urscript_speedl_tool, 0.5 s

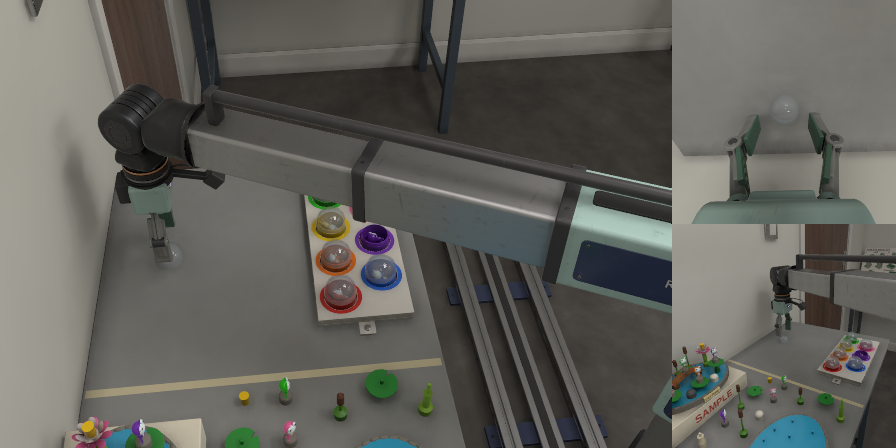R -265 813 763, 0 100 0, 11 0 -99, 62. Base. Camera 861, 0 72 70, 100 0 0

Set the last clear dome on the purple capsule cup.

speedl(in_tool([0.000, 0.002, 0.047, 0.00, 0.00, 0.00]), a=5)
rq_move(90)
set_base([0.000, 0.000, 0.000])
